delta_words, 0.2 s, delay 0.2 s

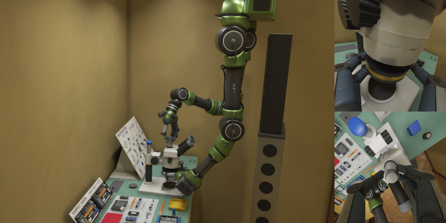R 25 527 1575, 0 100 2, 65 -2 76, 23, tips 0 -20 145, 12 21 146, -12 20 147. L 43 708 1573, -53 16 83, 83 -10 55, 71, tips 0 45 145, 12 -53 146, -12 -32 145. Base. Camera 1591, 1 23 97, 100 -3 0

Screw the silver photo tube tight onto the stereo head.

R right 0 cw 1 open 7t500496500i500504500m500504500 L right 0 tipaway 0 close 15t500487500i500524499m500502500
